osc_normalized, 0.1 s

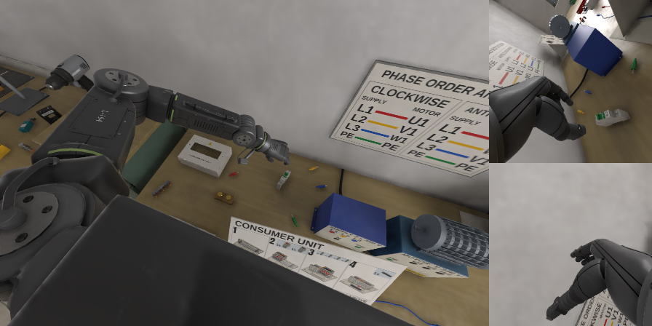R 449 -382 1493, 85 52 8, 53 -84 -15, 81, tips 13 -10 103, 18 89 104, 3 89 105, -11 90 102, -24 88 86. L 483 41 972, 28 -11 -95, -6 99 -13, 23, tips 13 -14 105, 13 -64 105, 5 -37 62, -8 -34 56, -18 -33 51. Base. Head 22 58. Camera 118 24 1516, 49 20 -85, 38 -93 0

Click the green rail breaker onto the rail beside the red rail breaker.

[-0.002, -0.001, 0.000, 0.000, 0.000, 0.000, -1.00, 0.000, 0.000, 0.000, 0.000, 0.000, 0.000, 0.000, 0.000, 0.000, 0.000, 0.000, 0.000, 0.000, 0.000, 0.000, 0.033, -0.074, -0.063, 0.051, 0.060, -0.133, 0.42, 0.000, 0.000, 0.000, 0.000, 0.000, 0.000, 0.000, 0.000, 0.000, 0.000, 0.000, 0.000, 0.000, 0.000, 0.000, 0.000, 0.000, 0.000, 0.000, 0.000]
